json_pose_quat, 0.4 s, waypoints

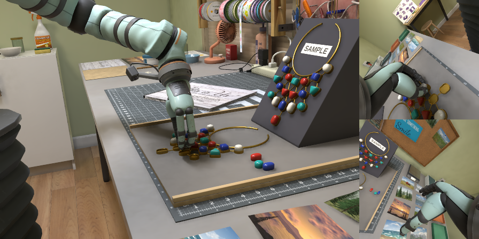R 464 56 325, 0 0 -100, 100 0 0, 81, tips 13 -10 103, 18 89 104, 3 90 105. L 409 249 37, 0 0 -100, -41 91 0, 8, tips 13 -28 105, 18 -49 105, 4 -49 105. Camera 485 -395 286, -11 95 -30, 99 10 -7
{"right": {"position": [0.464, 0.056, 0.325], "rotation": [0.000, -0.707, -0.707, 0.002], "gripper": 0.081, "thumb": [0.013, -0.010, 0.103], "index": [0.018, 0.089, 0.104], "middle": [0.003, 0.090, 0.105]}, "left": {"position": [0.409, 0.249, 0.037], "rotation": [0.001, 0.212, -0.977, -0.002], "gripper": 0.008, "thumb": [0.013, -0.028, 0.105], "index": [0.018, -0.049, 0.105], "middle": [0.004, -0.049, 0.105]}}

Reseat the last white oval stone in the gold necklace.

{"right": {"position": [0.464, 0.055, 0.325]}, "left": {"position": [0.387, 0.221, 0.045], "rotation": [0.000, 0.216, -0.976, -0.002], "gripper": 0.000, "thumb": [0.013, -0.033, 0.103], "index": [0.018, -0.045, 0.104], "middle": [0.004, -0.047, 0.104]}}
